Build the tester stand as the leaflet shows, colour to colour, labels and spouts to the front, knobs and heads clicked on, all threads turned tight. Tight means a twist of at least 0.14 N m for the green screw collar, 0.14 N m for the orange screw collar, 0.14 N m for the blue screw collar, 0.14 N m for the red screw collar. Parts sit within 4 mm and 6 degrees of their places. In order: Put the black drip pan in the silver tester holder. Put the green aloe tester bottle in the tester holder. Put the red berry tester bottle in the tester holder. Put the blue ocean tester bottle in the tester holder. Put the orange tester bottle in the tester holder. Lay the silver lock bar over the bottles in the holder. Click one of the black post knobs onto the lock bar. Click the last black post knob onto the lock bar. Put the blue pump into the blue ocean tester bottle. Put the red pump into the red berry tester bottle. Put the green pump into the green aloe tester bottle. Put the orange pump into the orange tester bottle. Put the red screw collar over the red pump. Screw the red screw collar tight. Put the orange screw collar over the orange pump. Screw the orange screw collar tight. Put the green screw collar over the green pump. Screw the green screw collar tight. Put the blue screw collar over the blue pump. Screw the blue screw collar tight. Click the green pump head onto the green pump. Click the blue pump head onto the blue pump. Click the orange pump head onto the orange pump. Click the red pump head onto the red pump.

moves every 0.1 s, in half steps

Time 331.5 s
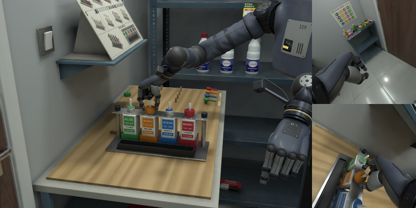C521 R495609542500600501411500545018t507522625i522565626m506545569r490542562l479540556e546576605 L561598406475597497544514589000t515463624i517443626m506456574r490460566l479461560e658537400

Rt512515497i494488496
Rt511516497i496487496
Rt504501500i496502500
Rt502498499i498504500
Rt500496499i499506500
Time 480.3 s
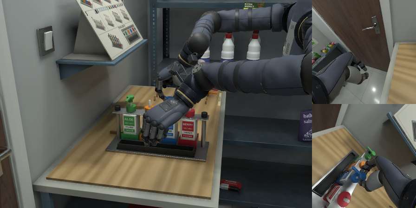C521 R514597536504600509401503512019t514528624i524561625m507563625r490543556l478542551e559540607 L498598450477597510583514555000t515463624i517443626m506456574r490460566l479461560e579537396

hold
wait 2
R501514503
R501522503
R499526502
R499528502501500498500
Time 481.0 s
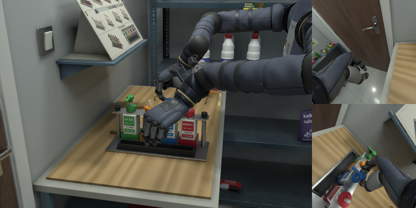C521 R514599536503600508401502511019t514528624i524561625m507563625r490543556l478542551e560541607 L499598450477597510583514555000t515463624i517443626m506456574r490460566l479461560e579537396

R499522502
R501520503
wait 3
Rt502516496i499493498m499493497
R501518503t500499500i500499500m500499500
R501516503t500498500i500502500m500501500
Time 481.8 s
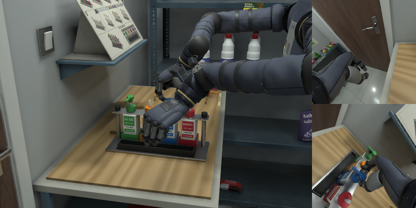C521 R514600536503600509401502511021t514526624i524561625m506563625r490543556l478542551e560542607 L499598450477597510583514555000t515463624i517443626m506456574r490460566l479461560e579537396

R501510503t500498500i500503500m501503500
R499476502t500497500i500505500m500504500
R504446505500498500500t500493500i500509500m500509500r500499502l500499501
R521452533500488500500t501490500i500513500m500512500r501497503l501497503e516468549
R538474566500476500500t501493501i500511501r500498506l501498505e534474585
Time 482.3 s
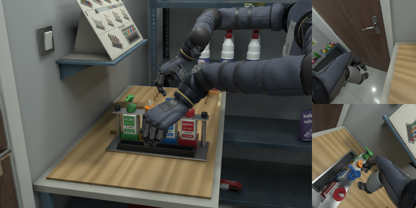C521 R517592541503600509400503505040t514518624i524573625m507574625r490541558l478540553e561538611 L498598449477597510583514555000t515463624i517443626m506456574r490460566l479461560e579537396

R543494587500470500500r500499504
R546504593500468500500r500500503l500500503
R547506592500468500500i499501500m500500501r500501504l500501503
R548508590501468498500
R547510589501468498500r500500502l500500502e596492593
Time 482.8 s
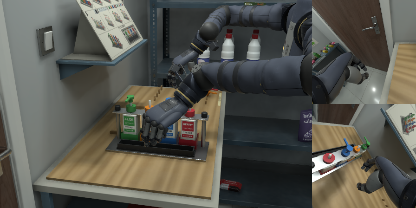C521 R529594566500599510403503475046t515516625i523577626m507577626r490541564l478540558e580537640 L498598450477597510583514555000t515463624i517443626m506456574r490460566l479461560e579537396

R545514590499470497500r500500502e605490584
R542518593498470499500r500499501l500499501e609496571
R539522593500470500500
R534524593500470500500l501500501
R532526593501470498500
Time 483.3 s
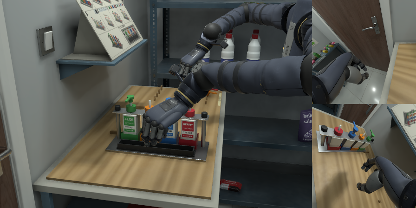C521 R540599591497599510415503448046t515516625i523577625m507577626r490540566l479539559e610536659 L498598450477597510583514554000t515463624i517443626m506456574r490460566l479461560e579538396

R530530592501470498500
R528532591500470500500
R526534594500470500500
R526536594500470500500
R530534592500470500500
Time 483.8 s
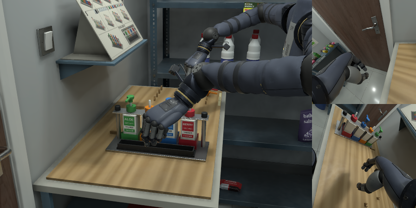C521 R547608617495600509432503427046t515516625i523577625m507577626r490540566l479539560e632536663 L498598450477597510583514555000t515463624i517443626m506456574r490460566l479461560e579538396

R531532590502470501500
R533532592502470501500
R535532591501470498500
R537528589501468498500e512496501
R539528589502468501500
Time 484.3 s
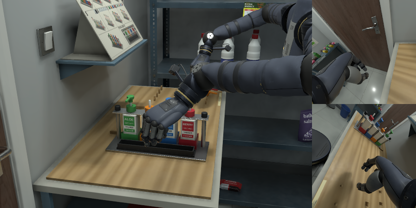C521 R557616642493599507456503411046t515516625i523577625m507577626r490540566l479539560e640537663 L498598450477597510583514555000t515463624i517443626m506456574r490460566l479461560e579537396

R541526590502470501500
R544526589500470500500
R542526588500468500500
R542528585501468498500
R539528582503472499500
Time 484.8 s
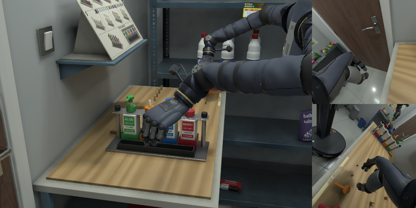C521 R569624666490599505483503402046t515516625i523577625m507577626r490540566l479539560e639539663 L498598450477597510583514555000t515463624i517443626m506456574r490460566l479461560e579537396

R535528574502474501500
R524530550500482500500
R511528527501490498500e469510499
R502518511
hold
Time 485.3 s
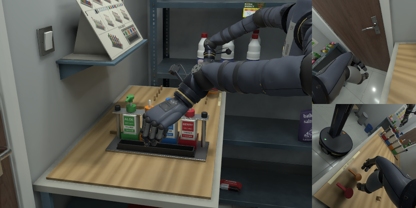C521 R573630676490599504494503400046t515516625i523577625m507577626r490540566l479539560e632542663 L498598450477597510583514555000t515463624i517443626m506456574r490460566l479461560e579537396

R501500498
hold
hold
hold
R499518502499498504500t500505500i500496500m500495500
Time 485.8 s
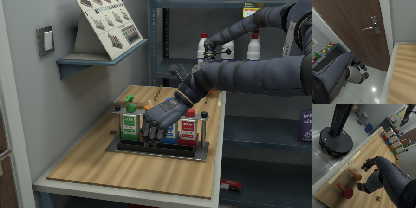C521 R573631676489599504494504400046t515516625i523577625m507577626r490540566l479539560e632542663 L498598450477597510583514555000t515463624i517443626m506456574r490460566l479461560e579537396

R499534502498496506500t500506500i500495500m500494500
R497538501t500506500i500495500m500494500
R496530502499500502500t500506500i500495500m500494500
R497518501t500505500i500495500m500494500
R500508500t500505500i500495500m500494500
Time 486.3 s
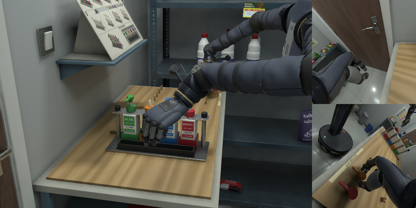C521 R572638677487599503496502400029t515525625i523569626m507567626r490540566l479539560e628546662 L498598450477597510583514555000t515463624i517443626m506456574r490460566l479461560e579537396

Rt500506500i500495500m500494500
Rt500506500i500495500m500500499
Rt500506499i500495500
Rt500500499i500495500
Rt500507498i500497499m500496499
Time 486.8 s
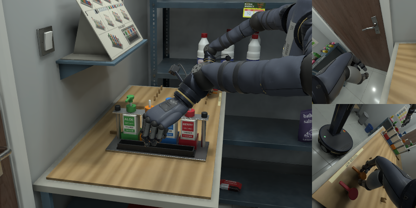C521 R572638676487599503496502400023t515528625i524564626m507568625r490540566l479539560e628546662 L498598450477597510583514555000t515463624i517443626m506456574r490460566l479461560e579537396

Rt502518495i499492497m499490497r500500498l500500498
Rt503525492i498490496m499487496r500500497
Rl501500497
Ri498490497r500500497
Rr500500497l501501498
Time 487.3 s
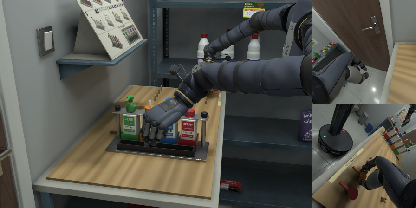C521 R572638676487599503496502400019t515530624i523563625m506566625r490540562l479539556e628546662 L498598450477597510583514555000t515463624i517443626m506456574r490460566l479461560e579537396

Rl500500498
Rr500500497l500500498
hold
Rt501522493r500501497l500501498
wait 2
R499482494r500501498l500501498
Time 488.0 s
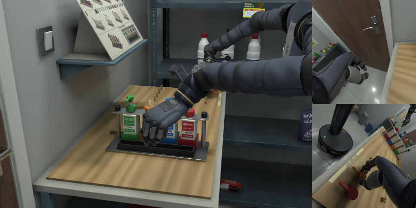C521 R572638676487599503496502400019t515531625i523563625m506566625r490541558l479541553e628546662 L498598450477597510583514555000t515463624i517443626m506456574r490460566l479461560e579537396

R496464488500504500500
R487458465500512500500
R477462434500520500500t502526490i499488496m500488495r499502499l500501499
R471466418499524497500t502523492i499490497m500489496
R466468410499528497500t502524491i499489496m500488495
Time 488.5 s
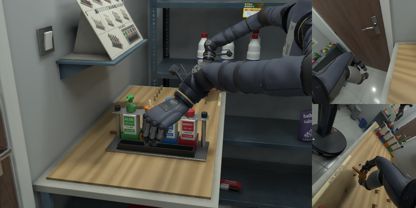C521 R567628661489599505480503402019t515530625i524563625m506566626r490543556l478542551e637541663 L498598449477597510583514555000t515463624i517443626m506456574r490460566l479461560e579537396

R465470409498530499500t501522492i498490496m499489495
R465470409497530498500t502524491i498489496m499488495
R462470410497532498500t502526490i498488496m499486494e503488502
R459472410498532499500t502522492i499490497m500489495e494488501 L500500500
R455472410498532499500t502525491i498489496m500487495
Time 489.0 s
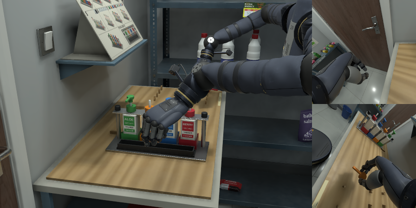C521 R556620636493599507452503412019t515531624i524563625m506566625r490543556l478542551e640537663 L498598450477597510583514555000t515463624i517443626m506456574r490460566l479461560e579537396

R453474411497532498500t502523492i498489497m500488495
R447474414496532499500t502521493i498490497
R446476416496534499500
R443476416497534498500t502523492i498489496
R442476418497534498500t502522493i498490497e425490491
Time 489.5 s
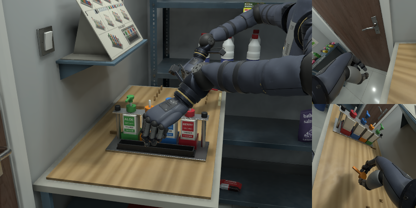C521 R541613613496600506428502431019t515531624i524563625m506566625r490543556l478542551e627538663 L498598450477597510583514555000t515463624i517443626m506456574r490460566l479461560e579537396

R441476420498536499500e422488487
R440474421497536501500
R441476420496534499500t502523491i499489496
R441476420497532501500t502526490i498487496m500486495
R441474420497532501500t502524491i498488496m500487495
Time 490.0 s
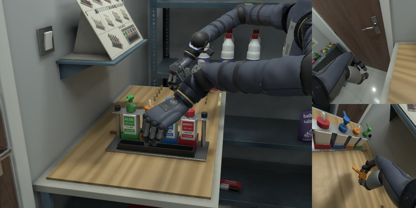C521 R525606590498600504410501456019t515531624i524563625m506566625r490543556l478542551e604537656 L498598450477597510583514555000t515463624i517443626m506456574r490460566l479461560e579537396

R443472419497532501500t502523492i498489496
R447470417498530499500t502521492i499490496m499488495e411502443
R447470417497528501500e414492438
R450468416497526501500
R453466416497526501500
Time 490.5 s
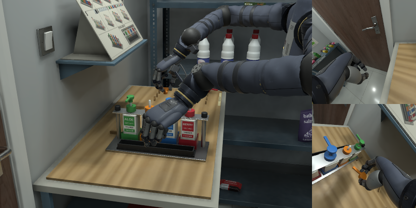C521 R511598567500600502402501482019t515531624i524562625m506566625r490543556l478542551e580537640 L498598450477597510583514555000t515463624i517443626m506456574r490460566l479461560e579537396

R454466414497524501500
R456466415499524502500t502522493
R457468416499522502500e441482412
R460472423499520502500
R468484440500516500500
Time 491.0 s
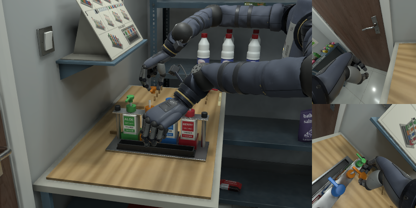C521 R499590545500600501400500503019t515530624i524562625m506566625r490543556l478542551e563535617 L498598450477597510583514555000t515463624i517443626m506456574r490460566l479461560e579538396

R480496458500512500500
R492502480499506502500
hold
hold
hold
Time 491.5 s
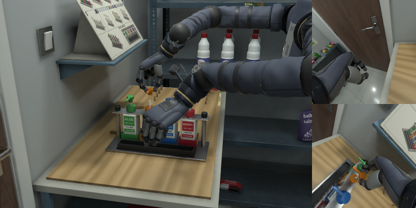C521 R497590541500600500400500507019t515530624i524562625m506566625r490543556l478542551e560535610 L498598450477597510583514555000t515463624i517443626m506456574r490460566l479461560e579538396

hold
hold
R497502498507506497500
R495506497511510498500
R496514495508506498500
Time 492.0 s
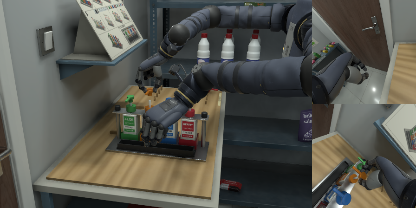C521 R496591541501600505401500512019t515530624i524562625m506566625r490543556l478542551e559535607 L498598450477597510583514555000t515463624i517443626m506456574r490460566l479461560e579538396

R499520497
R502522501
R501518503
R501512503
R501508498
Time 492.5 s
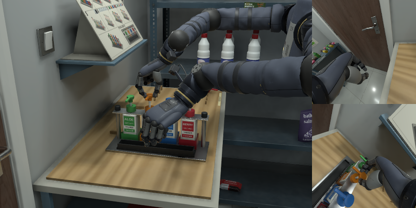C521 R496596541501600506401501512019t515530624i524562625m506566625r490543556l478542551e559537606 L498598450477597510583514555000t515463624i517443626m506456574r490460566l479461560e579538396

R501508498
R500508500
R500510500t503525491i497489497m500487495
R502512501t504528489i497487496m500486494
R502512501t504531487i497486495m500484493
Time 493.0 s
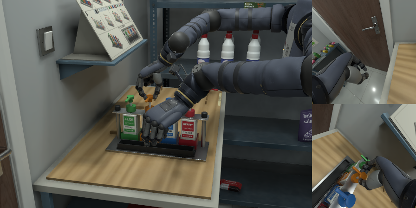C521 R496597540501600506401500512019t515531624i523562625m506566625r490543556l478542551e559538606 L498598450477597510583514555000t515463624i517443626m506456574r490460566l479461560e579538396

R500512500
hold
Rm499485494
hold
hold
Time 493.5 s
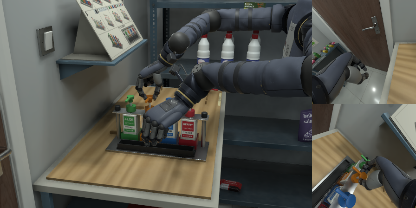C521 R496597540501600506401500512018t515531624i523562625m506566625r490543556l478542551e559538606 L498598450477597510583514555000t515463624i517443626m506456574r490460566l479461560e579538396

hold
R502516501
R502522501
R502528501501500498500
R501530503
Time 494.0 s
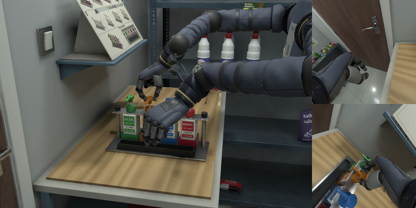C521 R496599540500600506401499512018t515531624i523562625m506566625r490543556l478542551e559539605 L499598450477597510583514555000t515463624i517443626m506456574r490460566l479461560e579538396

R499524502
hold
hold
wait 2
Rt502516495i500493498m500492498 L499476504
R502520501t500501500i500500501m500499500 L504448508
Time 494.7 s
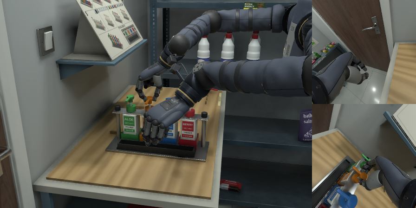C521 R496599540500600506401499512019t515530624i523562625m506565625r490543556l478542551e559540605 L499596450477597510583514555000t515463624i517443626m506456574r490460566l479461560e579538396

Rt500499500i500502500m500501500 L512430515
R502512501t500498500i499503500m500503500e500494500 L519420522
R499476502t500497500i500504500m500503500 L524414528
R503442507t500491500i500508500m500508500r500499502l500499501 L530412530
R524454536497494501500t500492500i501507500r500498506l501497503 L532412528
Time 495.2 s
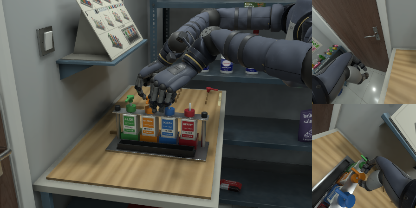C521 R496595541501600506401500512028t515526624i523567625m506570625r490543556l478542551e559536606 L504574456477597510583514555000t515463624i517443626m506456574r490460566l479461560e579534396

R542480567497488501500i501506500m500503500r500499504l500498504 L528414526
R550502587496484499500t500498500r500497505l501498506e549498603 L533418527
R552514592496482499500r500498504e562502606 L539424524
R553518590496480499500l501500504e571504603 L540442515
R551518582496480499500l500500502e576506594 L537462506
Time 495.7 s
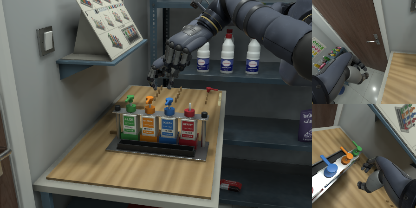C521 R509595563500600503400500496038t515520624i524573625m506573625r490539564l479539558e573536633 L514553462477597510583514555000t515463624i517443626m506456574r490460566l479461560e576530397

R542516567496484499500r500500502l500500502e566504570 L522480500
R531516547496488499500 Le503492499
R515512524r500501501
Rr500501501 L497502501
hold
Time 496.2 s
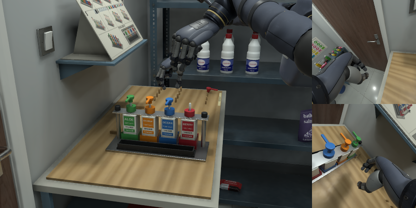C521 R516598573500600500401499487038t515520624i524573625m506573625r490540565l478539560e584537644 L517550462477597510583514555000t515463624i517443626m506456574r490460566l479461560e576528397

hold
B500500499
B500500495
R501500503 B500500487
B500500477
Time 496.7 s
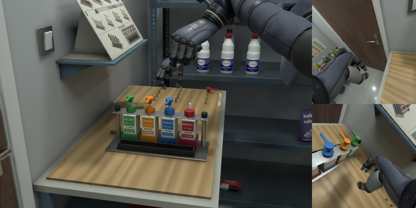C521 R517598575500600500401500489038t515520624i524573625m506573625r490540566l478539560e586537645 L516551464477597510584514553000t515463624i517443626m506456574r490460566l479461560e574528399

R501500503 B500500467
B500500459
R501500503 B500500452
R501500503 L501500503 B500500445
L501500503 B500500438
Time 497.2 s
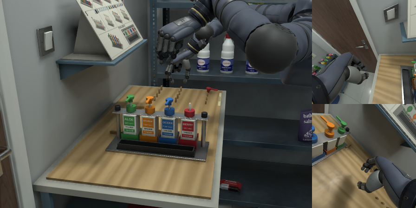C521 R528598596500600500400500506038t515520624i524573625m506573625r490540566l478539560e608537653 L508551486479597514591514539000t515463624i517443626m506456574r490460566l479461560e555528411

R502500501 B500500432
L501498503 B500500428
B500500425
R502500501 B500500422
B500500420
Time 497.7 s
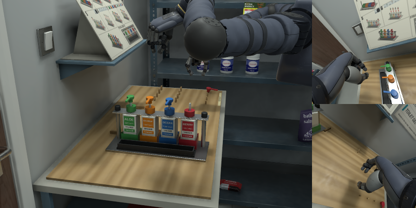C521 R552598625500600500406500533038t515520624i524573625m506573625r490540566l478539560e645537657 L503550525484597519598514512000t515463624i517443626m506456574r490460566l479461560e527528441

B500500420
B500500421
B500500422
B500500425
B500500430
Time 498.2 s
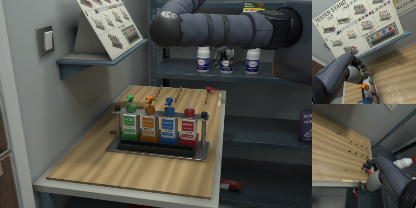C521 R587598647500600500420500560038t515520624i524573625m506573625r490540566l478539560e685537650 L510550566490597523597514482000t515463624i517443626m506456574r490460566l479461560e508528479

B500500435
B500500441
B500500448
L499500497 B500500456
R498500499 B500500464
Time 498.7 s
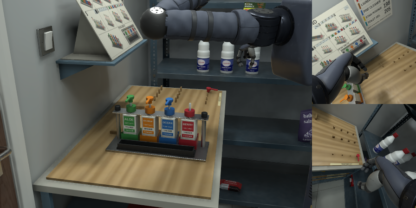C521 R615598656500600500434500575038t515520624i524573625m506573625r490540566l478539560e712537638 L523550593496597524591514462000t515463624i517443626m506456574r490460566l479461560e502528508

B500500472
R497498498 B500500481
L498500499 B500500491
L497500498
R498500499
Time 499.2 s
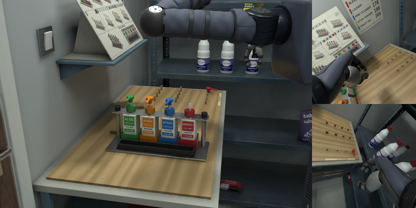C521 R623598657500600500439500579038t515520624i524573625m506573625r490540566l478539560e719537634 L527550600497597525589514456000t515463624i517443626m506456574r490460566l479461560e501528517

hold
hold
hold
Li499500500
Lt500506502i499492502m499500506
Lt500521503i501475503m499497523
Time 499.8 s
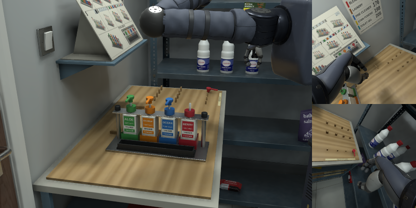C521 R623598657500600500439500579038t515520624i524573625m506573625r490540566l478539560e718537634 L527550600497597525589514456000t515464624i516442626m506457575r490460566l479461560e501528516

Lt500538501i503463501m498475543
Lt500542498i507461497m500443544
Lt500531496i506473496m501441528
Li505487497m502465508
Lm501484499
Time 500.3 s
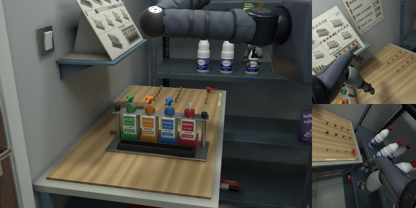C521 R623598657500600500439500579038t515520624i524573625m506573625r490540566l478539560e718537634 L527550600497597525589514456096t515510624i523396625m506399626r490460566l479461560e501528516

hold
L503504507500502500500t500495501i500504501m500504500
L513520528497512501500t500489501i500513501m500512500
L522536553493522503500t500486501i500514501m500512500
L530550570493526503500t500487500i500511500m500512500
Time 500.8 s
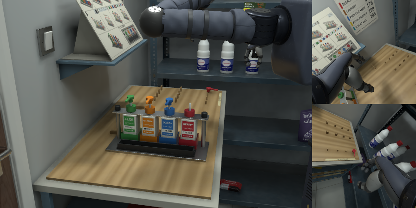C521 R623598657500600500439500579038t515520624i524573625m506573625r490540566l478539560e718537634 L529555606498597523584513448081t515502624i523407626m506405625r490460566l479461560e501529521

L535560581493530503500t500488500i500510500m500512500
L537562582492532504500t500487500i500510500m500512500
L536562579492532504500t500494500i500510500m500511500
L536562579494532506500t500496500i500504500m500505500
L539562579497532505500t500497500i500504500m500504500e516514566
